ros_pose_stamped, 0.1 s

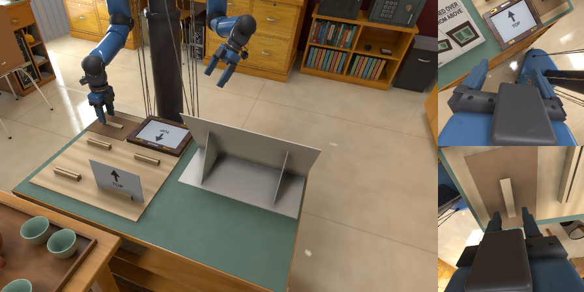R 335 -324 57, 0 0 -100, 79 -61 0, 46. L 415 108 222, 11 -55 -83, -98 -20 0, 94. Base. Camera 1388 -208 772, -70 26 -66, 30 95 5
right_pose: {position: {x: 0.3352, y: -0.3240, z: 0.0568}, orientation: {x: -0.897, y: -0.441, z: -0.002, w: 0.000}}
right_gripper: {position: 0.0459}
left_pose: {position: {x: 0.4151, y: 0.1079, z: 0.2222}, orientation: {x: 0.741, y: -0.604, z: 0.225, w: 0.186}}
left_gripper: {position: 0.0940}
base: {forward: 0.0000, left: 0.0000, turn_left: 0.000}

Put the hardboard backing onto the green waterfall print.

right_pose: {position: {x: 0.3357, y: -0.3238, z: 0.0520}, orientation: {x: -0.897, y: -0.441, z: 0.000, w: 0.000}}
left_pose: {position: {x: 0.4153, y: 0.1080, z: 0.2221}, orientation: {x: 0.742, y: -0.604, z: 0.225, w: 0.186}}
base: {forward: 0.0000, left: -0.0002, turn_left: 0.000}
